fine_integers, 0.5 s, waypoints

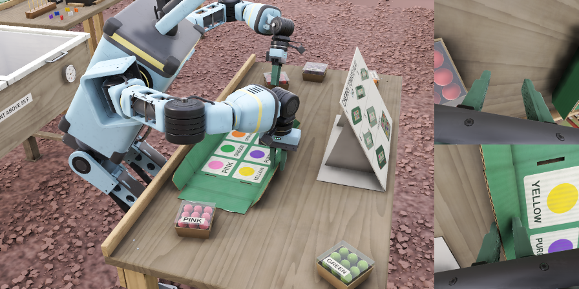R 533 -240 839, -3 1 -100, -99 12 3, 18. L 462 266 873, -5 -43 -90, -9 -90 43, 47. Base. Camera 644 -1392 1636, -21 82 -53, 97 22 -4
53317,-23978,83913,20678,-23364,-420,1782,46250,26581,87294,26887,-1384,-400,4658,0,0,0

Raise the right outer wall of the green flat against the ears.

55469,-15718,83827,20849,-23305,-275,0,46323,26566,87271,26889,-1381,-413,4658,4,-18,-3
